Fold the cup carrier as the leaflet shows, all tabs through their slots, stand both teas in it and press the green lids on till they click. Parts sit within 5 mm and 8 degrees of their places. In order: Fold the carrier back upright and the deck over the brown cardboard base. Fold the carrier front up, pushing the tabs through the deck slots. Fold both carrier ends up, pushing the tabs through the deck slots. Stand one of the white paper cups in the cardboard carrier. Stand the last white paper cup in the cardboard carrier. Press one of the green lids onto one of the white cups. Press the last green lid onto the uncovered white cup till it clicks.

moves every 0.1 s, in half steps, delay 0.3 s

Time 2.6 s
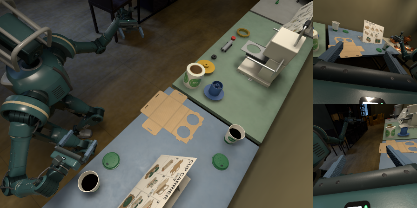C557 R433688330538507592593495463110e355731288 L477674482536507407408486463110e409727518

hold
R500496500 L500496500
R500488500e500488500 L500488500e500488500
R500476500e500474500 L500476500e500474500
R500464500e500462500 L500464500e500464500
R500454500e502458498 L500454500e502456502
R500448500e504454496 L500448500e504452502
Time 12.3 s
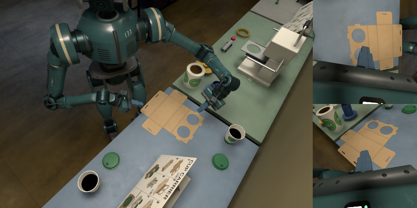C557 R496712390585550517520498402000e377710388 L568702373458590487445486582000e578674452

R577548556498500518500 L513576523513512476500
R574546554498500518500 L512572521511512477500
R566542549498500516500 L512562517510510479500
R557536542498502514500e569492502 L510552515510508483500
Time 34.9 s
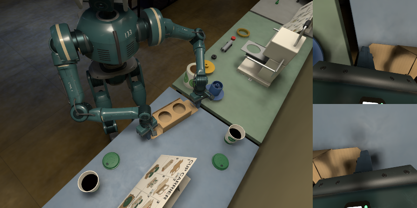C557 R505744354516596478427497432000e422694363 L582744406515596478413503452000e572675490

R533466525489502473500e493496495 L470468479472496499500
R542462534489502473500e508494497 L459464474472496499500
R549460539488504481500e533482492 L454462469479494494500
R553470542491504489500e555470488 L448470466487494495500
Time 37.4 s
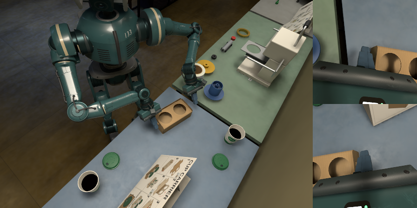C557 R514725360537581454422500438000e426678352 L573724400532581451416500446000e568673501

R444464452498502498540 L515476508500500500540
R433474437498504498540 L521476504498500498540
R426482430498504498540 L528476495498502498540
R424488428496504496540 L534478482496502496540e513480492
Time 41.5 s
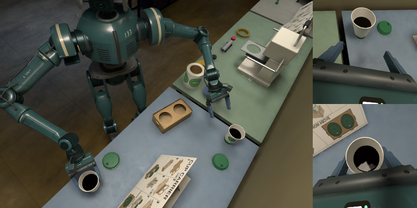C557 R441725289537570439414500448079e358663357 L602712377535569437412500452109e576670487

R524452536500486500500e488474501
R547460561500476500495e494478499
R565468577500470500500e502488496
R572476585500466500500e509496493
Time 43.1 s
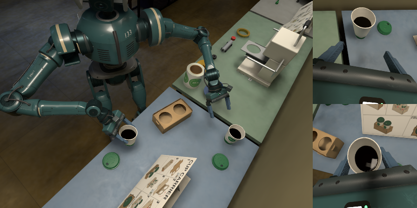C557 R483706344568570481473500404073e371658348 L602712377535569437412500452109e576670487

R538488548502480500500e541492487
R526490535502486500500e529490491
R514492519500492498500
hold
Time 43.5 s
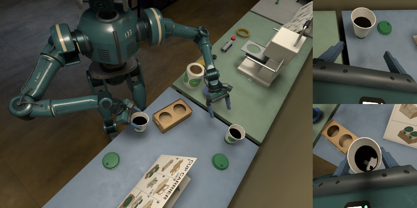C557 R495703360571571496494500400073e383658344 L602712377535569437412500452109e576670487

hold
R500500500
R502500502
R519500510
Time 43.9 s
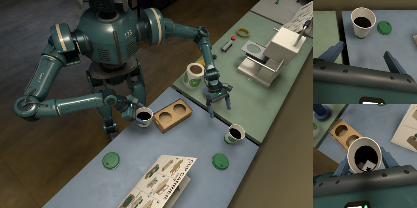C557 R499702365571570501501500400073e388657343 L602712377535569437412500452109e576670487

R538498520
R560498532
R573500538e586510496
R581500543
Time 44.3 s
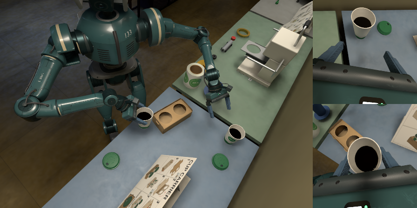C557 R500702365571570501501500400073e389658342 L602712377535569437412500452109e576670487

R585498545500500500500
R579500542
R566506537
R543520523 L500500500
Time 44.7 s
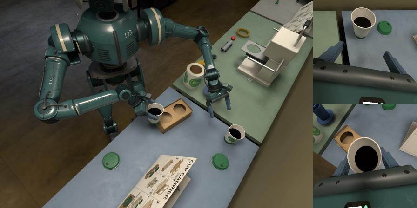C557 R517702374571570501501500400073e412661343 L602712377535569437412500452109e576670487

R521532512e523516511
R508546503e509520509
R500554500
R498558500
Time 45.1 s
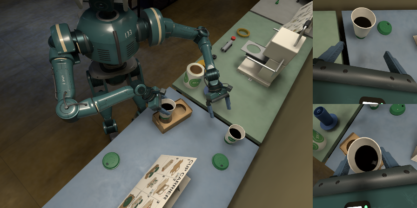C557 R529704381571570501501500400073e423664346 L603712377535569437412500452109e576670487

R498558498
R498550500
R498540500
R498528500
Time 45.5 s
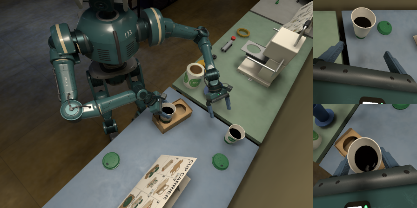C557 R530715381571570501501500400073e423670348 L603712377535569437412500452109e576670487

R500516500
R500508500
R500508500500500502500
hold
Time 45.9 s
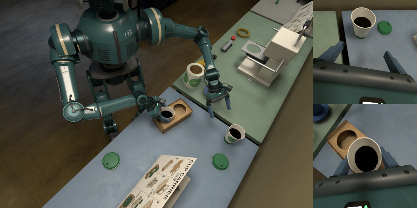C557 R530724381571570501501500400073e422675350 L602712377535569437412500452109e576670487

hold
R500508500500500502537
R500506500 L500498500
R500500500 L500496500
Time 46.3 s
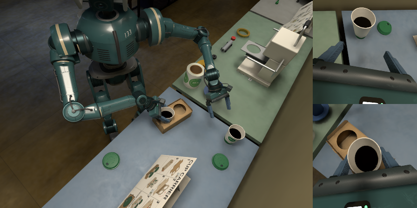C557 R530724381572570501501500400073e422676350 L602712377535569437412500452109e576670487

R500496500
R500496498 L500496500
R500494498 L502496498
R494480501 L511490489498504500500
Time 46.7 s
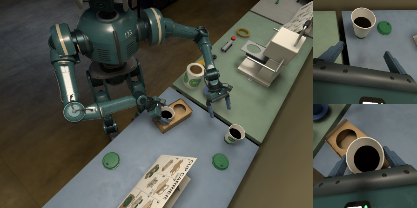C557 R530724381571570501501500400097e423676350 L602711377535569437412500452109e576670487

R486464500e491476487 L520482478498506500500
R468450487500504500500e473466479 L530466466500508498500
R451446471500510500500 L539456455500508498500
R431460455500514500500 L549452448500510500500
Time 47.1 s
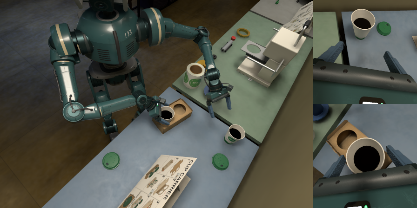C557 R529722381571570501501500400110e422675350 L603710377534569436412500453109e576669487

R417478441500518500500 L556458445498510500500
R414492435500520500500e406486490 L552488446498512498500
R418496437500520502500 L541522449498512498500
R429498443500518502500 L526544459500510498500
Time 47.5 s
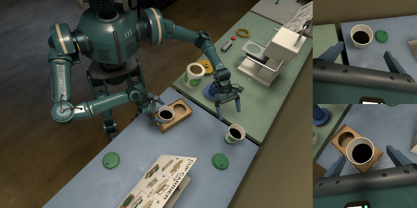C557 R519712376571570496495499400110e412669345 L612702368530568434409500458109e578672477

R438500453500514500500 L515550470500508498500
R452500463500510500500 L508544481
R465500474500508500500 L505534487498502500500
R482500486 L503518494
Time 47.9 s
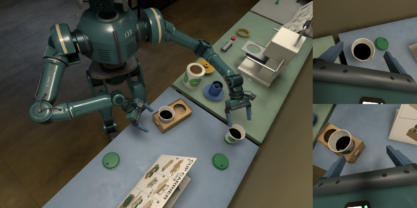C557 R503711362570571486481500402110e394666344 L620704357525568431406500466109e577677464

R494500497500502500500 L502506498
hold
hold
L499518492
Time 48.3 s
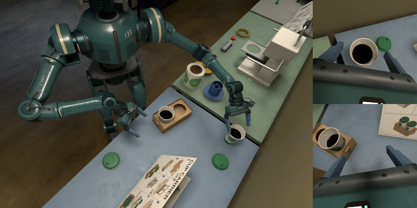C557 R495711356569570482475500403110e385666345 L622711354523567430405500469109e576680460

L502534484
L502546480
L502544486
L501542492
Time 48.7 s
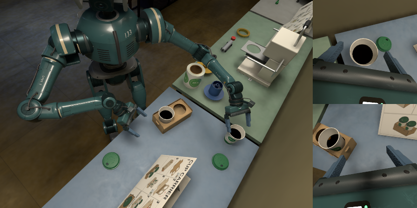C557 R495711356569570482475500403110e385666345 L622712354523567430405500469109e575680460

L502532498
L500518500
hold
hold
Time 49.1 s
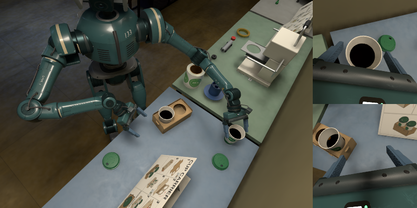C557 R495711356569570482475500403110e385666345 L622721350523567430405500469109e573684455

hold
L500500500500500500461
hold
hold
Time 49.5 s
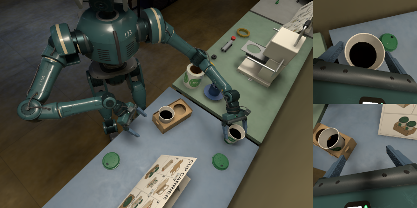C557 R495711356569570482475500403110e385666345 L622724350523567430405500469109e572684455

hold
hold
hold
L500496502
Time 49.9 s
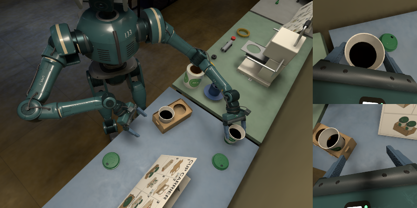C557 R495711356569570482475500403110e385666345 L622724350523567430405500469089e572684455

L498480504500502500500
L495462513500504500500
L486462538500512500500
R500500500 L473474565500524500495
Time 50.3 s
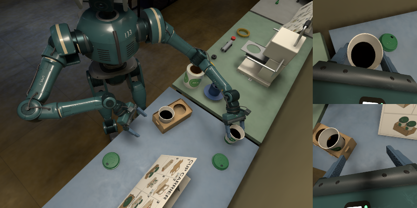C557 R495711356569570482475500403110e385666345 L622724350523567430405500469075e573684455

L465490582500532500500
L459498587500536500500
L453498584500538500500
L448488576498538500500e500464574
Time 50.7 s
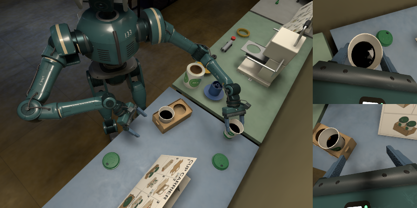C557 R495711356569570482475500403110e385666345 L619718358516568428403500478074e575681465

L439476565498538500500e499462564
L431466552500536500500
L428456540500536500500
L427450534500536500500
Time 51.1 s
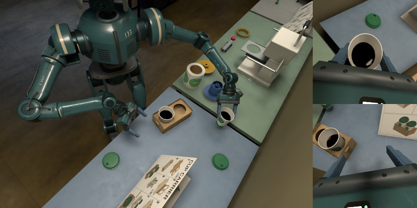C557 R495711356569570482475500403110e385666345 L609717375497567426400500504073e576673483

L435454527500530500500
L444460522500526500500
L456468519498520500500
L467476514498514500500
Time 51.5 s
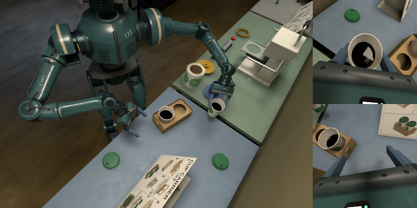C557 R495711356569570482475500403110e385666345 L592707385477568430405500532073e576662493

L483488508500508502500
L494494503
hold
hold
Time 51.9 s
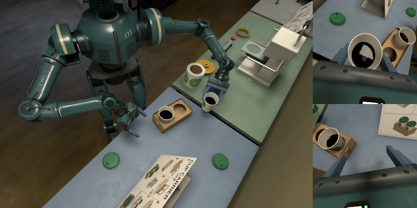C557 R495711356569570482475500403110e385666345 L584702388469568433410501543073e575663495

L478498502
L456496503
L432496506
L418496507
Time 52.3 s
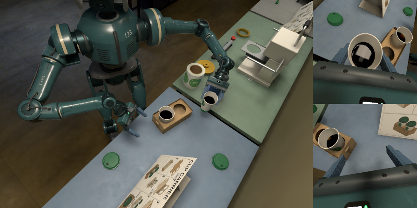C557 R495711356569570482475500403110e385666345 L584702389467568434410500544073e575663495

L409496510
L406494508
L410498508
L424502506
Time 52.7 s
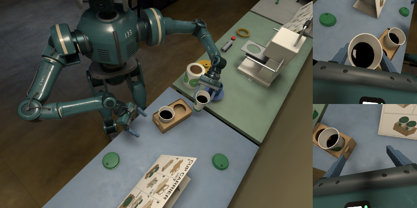C557 R495711356569570482475500403110e385666345 L571701389467568434410500544073e572666499

L448518506
L472532503
L488546503
L498552502
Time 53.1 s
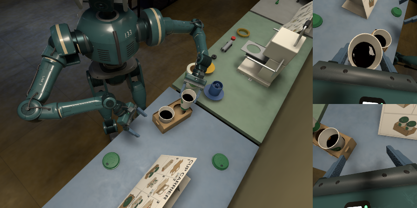C557 R495711356569570482475500403110e385666345 L551701391468568434410500544073e569668503

L500556500e501502494
L500556500
L502550502
L500540502
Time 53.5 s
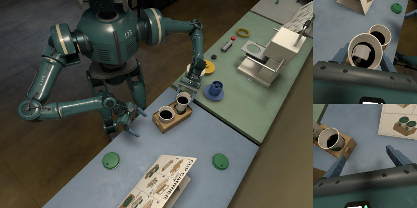C557 R495711356569570482475500403110e385666345 L549710391467567434410500544073e569669503

L500526500
L500516500
L500506500
hold
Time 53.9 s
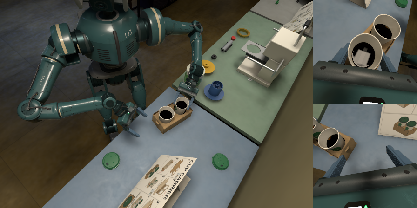C557 R495711356569570482475500403110e385666345 L549721391467567434410500544073e569671502

hold
L500502500
L500504500
hold
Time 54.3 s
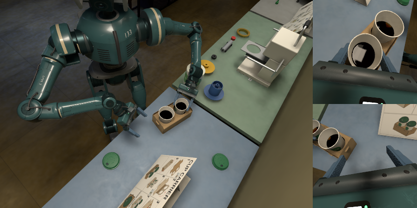C557 R495711356569570482475500403110e385666345 L549723391467568434410500544073e568672501

hold
R500498500 L500502500500500500537
L500500500
R500496500
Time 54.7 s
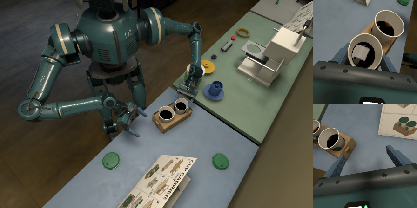C557 R495711356569570482475500403110e385666345 L549724391467567434410500544073e568672501

L500498500
R500496500 L500496500
R498500496 L500496500
R486510485500506500500e488496501 L500492502
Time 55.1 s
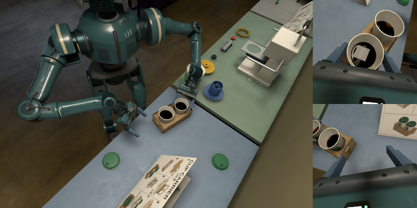C557 R495711356569570482475500403110e385666345 L549724391467567434410500544093e568672501

R471524473500512502500 L503486506
R457530460500518502500 L503476508
R444536450502522502500 L505468508
R435538441500526500500 L505460509
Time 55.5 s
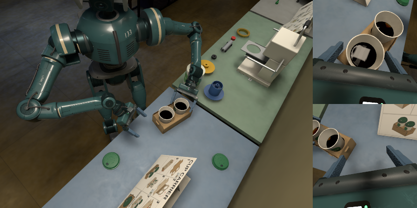C557 R493712354568571480472500404110e383665346 L549722391467567434410500544110e568671502

R430542435500528500500 L508454513
R428542436500528502500e452502523 L506454517
R428540434500528502500e460496521 L506458517
R431540437500528502500 L506462517
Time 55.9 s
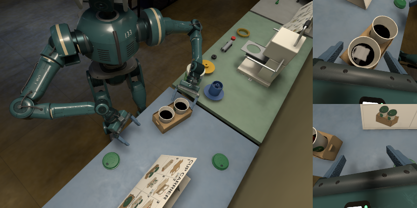C557 R481719343563571469456500410110e371668351 L550715394467567434410500544110e567669505

R435538443500526502500 L506468517
R442534450500524502500 L504472518
R451528459500520500500 L504476514
R463524474500516500500 L503480512
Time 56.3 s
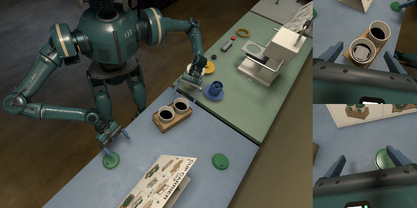C557 R469727331556572459441500419110e365668354 L551707397467567434410500544110e564670509

R474520485500512500500 L503484510
R485512494
hold
L500500500
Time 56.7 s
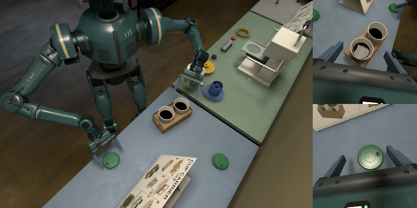C557 R459733322549572452430500429110e360670358 L552702400467567434410500544110e561672511

hold
R502502500
R508520495
R511538491
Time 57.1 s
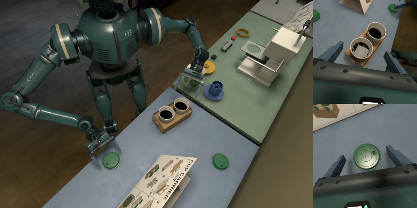C557 R457735321548572450428500431110e360670358 L552701401467567434410500544110e561672512

R509542493
R504536498e508536515
R500522500e500532518
Re499516510
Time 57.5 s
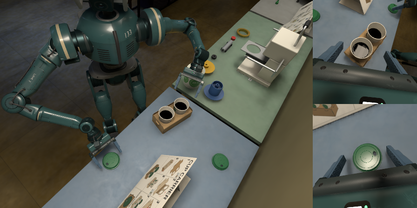C557 R458739320548573450428500431110e362673358 L552701401467567434410500544110e561672512

hold
hold
R500500500500500502470
hold
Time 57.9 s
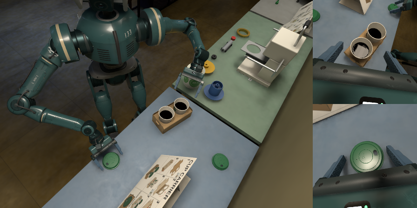C557 R459744320548572450428500431110e363678360 L552701401467567434410500544110e561672512

hold
hold
hold
hold
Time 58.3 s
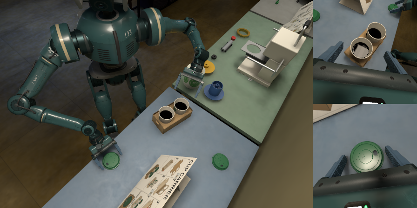C557 R459744320547573450428499431099e363678360 L552701401467567434410500544110e561672512

R500488502
R499468506
R512454519500494498500
R534450538500484500500
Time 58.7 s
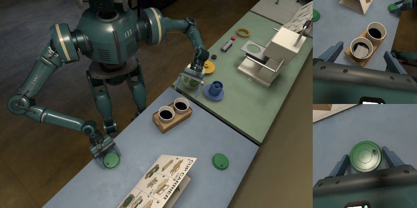C557 R459744320547573450428500431090e363678360 L552701401467567434410500544110e561672512

R557452556500476500500
R568458567502470500500
R577462574502468500500e537496474
R577464576500468500500e545496471
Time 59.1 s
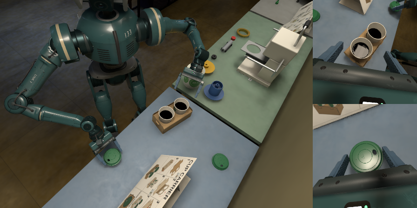C557 R461735324550573453432500427090e362675359 L552701401467567434410500544110e561672512

R577464576500466500500
R575464576500466500500
R575464574500466500500
R575464576500466500500e568492474
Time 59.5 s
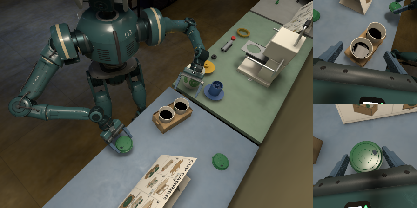C557 R476727339559573465449500414090e369675354 L552701401467567434410500544110e561672512

R575464574502468500500e572488474
R570464573502470500500e574488478
R562468566500472500500e569488484
R553472557500476500500
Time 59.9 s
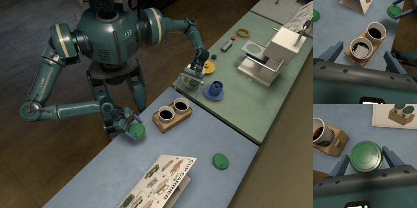C557 R494718358566573483475499403090e386674348 L552700401467567434410500544110e561672512

R544478547500480500500
R534484534500484500500
R523488524502490500500
hold
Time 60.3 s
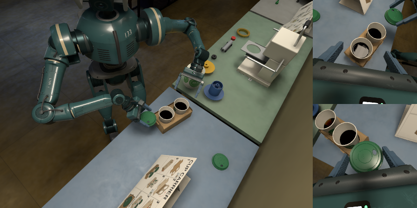C557 R505712370568573495492500400090e397672346 L552700401467567434410500544110e561672512

R502498502500498498500
hold
R500500500500500500500
R513504507500500498500
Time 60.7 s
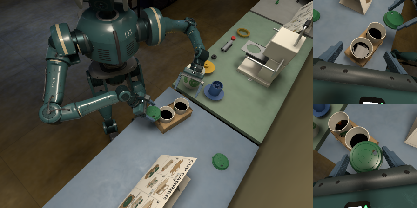C557 R510710375568573500500500400090e403671345 L552701401467567434410500544110e561672512

R538510516499500492500
R555514524501500488500
R559514526500500486500e542534517
R550514519499500488500e536526516
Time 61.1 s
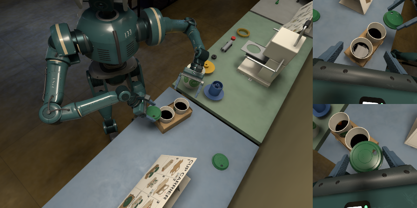C557 R511710376569572501501500400090e403671345 L552701401467567434410500544110e561672512

R537516510e530518513
R530512503e525508507
R526506499e523502506
R522502500e523498504
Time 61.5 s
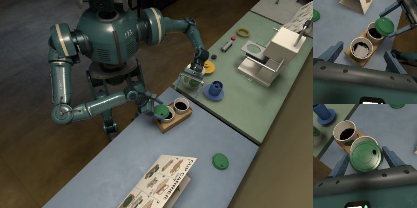C557 R522713381575566501501500400090e412678349 L552701401467567434410500544110e561672512

R518500500500500504500
R512504499501500510500
R508508501502500516500
R502512502500502514500
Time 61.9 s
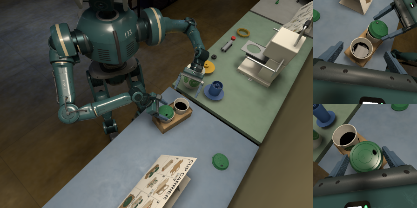C557 R528715381576565500501499400090e417679350 L552701401467567434410500544110e561672512

R502514500499500508500
R500518500
R500524500
R500530500
